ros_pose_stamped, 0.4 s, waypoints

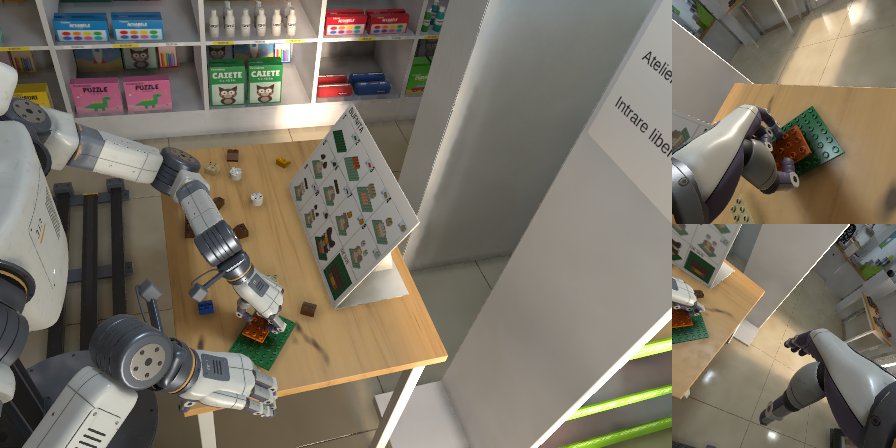R 390 -346 267, 0 0 -100, 100 0 0, 96, tips 15 -12 123, 21 106 124, 4 106 125, -13 107 122, -28 104 102. L 487 -88 33, 0 0 -100, -79 62 0, 20, tips 17 -22 107, 17 -70 108, 6 -45 63, -10 -42 57, -22 -42 51. Base. Camera 364 -708 1035, 26 64 -72, 96 -25 12
right_pose: {position: {x: 0.3903, y: -0.3455, z: 0.2667}, orientation: {x: -0.707, y: -0.707, z: 0.000, w: 0.000}}
right_gripper: {position: 0.0960}
right_thumb: {thumb_x: 0.0150, thumb_y: -0.0120, thumb_z: 0.1231}
right_index: {index_x: 0.0211, index_y: 0.1056, index_z: 0.1242}
right_middle: {middle_x: 0.0040, middle_y: 0.1063, middle_z: 0.1253}
right_ring: {ring_x: -0.0125, ring_y: 0.1067, ring_z: 0.1216}
right_little: {little_x: -0.0281, little_y: 0.1044, little_z: 0.1022}
left_pose: {position: {x: 0.4869, y: -0.0877, z: 0.0331}, orientation: {x: -0.438, y: 0.899, z: 0.002, w: 0.002}}
left_gripper: {position: 0.0198}
left_thumb: {thumb_x: 0.0170, thumb_y: -0.0223, thumb_z: 0.1070}
left_index: {index_x: 0.0173, index_y: -0.0695, index_z: 0.1075}
left_middle: {middle_x: 0.0061, middle_y: -0.0447, middle_z: 0.0627}
left_ring: {ring_x: -0.0096, ring_y: -0.0416, ring_z: 0.0568}
left_little: {little_x: -0.0218, little_y: -0.0415, little_z: 0.0515}
base: {forward: 0.0000, left: 0.0000, turn_left: 0.000}

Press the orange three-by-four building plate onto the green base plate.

right_pose: {position: {x: 0.3901, y: -0.3454, z: 0.2668}, orientation: {x: -0.707, y: -0.707, z: 0.000, w: 0.000}}
right_thumb: {thumb_x: 0.0149, thumb_y: -0.0120, thumb_z: 0.1231}
left_pose: {position: {x: 0.4890, y: -0.0932, z: 0.0218}, orientation: {x: -0.432, y: 0.902, z: -0.002, w: 0.003}}
left_gripper: {position: 0.0046}
left_thumb: {thumb_x: 0.0176, thumb_y: -0.0311, thumb_z: 0.1035}
left_index: {index_x: 0.0190, index_y: -0.0596, index_z: 0.1033}
left_middle: {middle_x: 0.0061, middle_y: -0.0447, middle_z: 0.0625}
left_ring: {ring_x: -0.0106, ring_y: -0.0424, ring_z: 0.0560}
left_little: {little_x: -0.0214, little_y: -0.0411, little_z: 0.0516}
base: {forward: 0.0000, left: -0.0001, turn_left: 0.000}
